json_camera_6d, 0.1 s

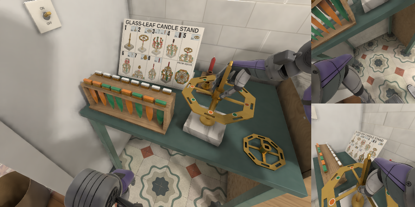R 204 -39 444, -41 67 62, -19 -72 66, 20, tips 14 30 124, 23 64 125, 5 65 125, -10 43 56. L -91 294 429, -5 90 43, -14 42 -90, 96, tips 15 12 123, 21 -106 124, 4 -106 125, -13 -107 122. Base. Camera 1217, 0 -70 -71
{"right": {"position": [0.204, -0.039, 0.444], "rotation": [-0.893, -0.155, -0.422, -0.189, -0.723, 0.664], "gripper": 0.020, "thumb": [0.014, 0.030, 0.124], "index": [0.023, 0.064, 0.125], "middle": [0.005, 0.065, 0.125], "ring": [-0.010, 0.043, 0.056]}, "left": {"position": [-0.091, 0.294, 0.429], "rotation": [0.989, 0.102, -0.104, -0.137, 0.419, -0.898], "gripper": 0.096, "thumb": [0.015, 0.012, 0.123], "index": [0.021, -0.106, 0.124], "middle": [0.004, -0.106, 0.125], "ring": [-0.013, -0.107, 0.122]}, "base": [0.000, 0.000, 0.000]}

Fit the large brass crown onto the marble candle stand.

{"right": {"position": [0.203, -0.038, 0.445], "rotation": [-0.893, -0.155, -0.422, -0.188, -0.724, 0.664], "gripper": 0.004, "thumb": [0.017, 0.046, 0.118], "index": [0.022, 0.055, 0.122], "middle": [0.005, 0.057, 0.122], "ring": [-0.010, 0.043, 0.056]}, "left": {"position": [-0.091, 0.294, 0.428], "rotation": [0.989, 0.102, -0.104, -0.137, 0.419, -0.898], "gripper": 0.096, "thumb": [0.015, 0.012, 0.123], "index": [0.021, -0.106, 0.124], "middle": [0.004, -0.106, 0.125], "ring": [-0.013, -0.107, 0.122]}, "base": [0.000, 0.000, 0.000]}
